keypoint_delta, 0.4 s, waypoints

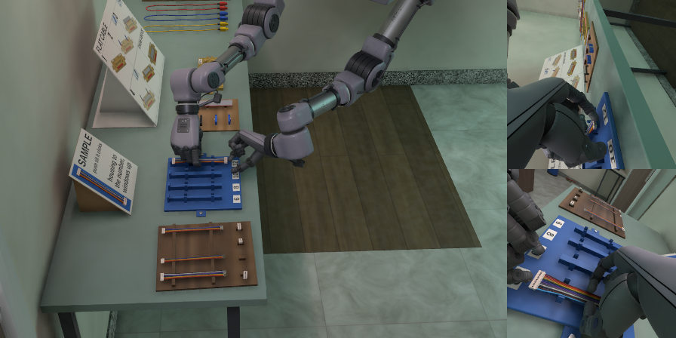R -146 1129 1443, 14 99 3, -13 5 -99, 6, tips 16 31 108, 22 58 110, 5 45 65, -12 42 58, -28 40 52. L -49 1117 1427, -73 67 -12, 31 17 -93, 19, tips 15 -23 125, 22 -69 126, 5 -43 74, -11 -40 66, -27 -37 59. Base. Camera 1146, 0 62 78, 100 -1 0

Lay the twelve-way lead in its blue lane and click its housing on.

R501502501500500494501500505t501505498i500495499m500500500r500499501l500500500 L488497500501499495498498503t500500500i500499500m500500499r500500500l500500500 B500500500
